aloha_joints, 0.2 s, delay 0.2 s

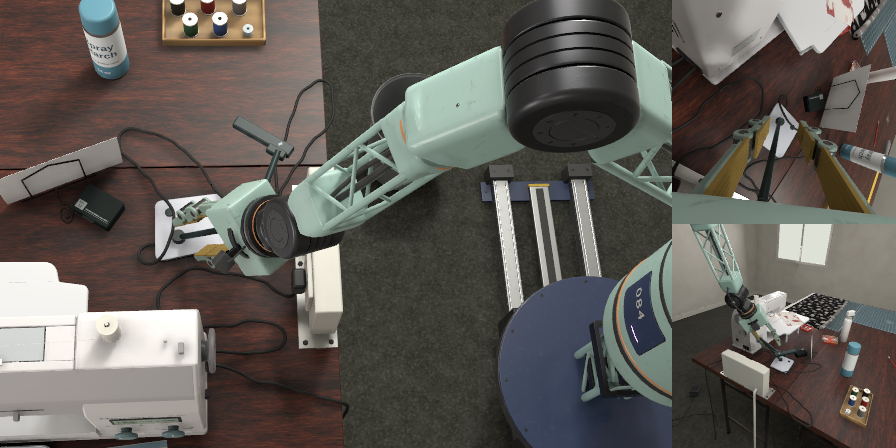R joints 4 46 111 66 -15 69, 906 -148 132, 46 -27 -85, 49 -71 50, 56. Torso joints 144. Camera 843 383 1566, -11 -35 -93, -99 7 9
[0.077, 0.799, 1.939, 1.146, -0.264, 1.203, 0.32, 0.144]

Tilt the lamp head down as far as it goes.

[0.056, 0.742, 1.951, 1.106, -0.273, 0.942, 0.32, 0.144]
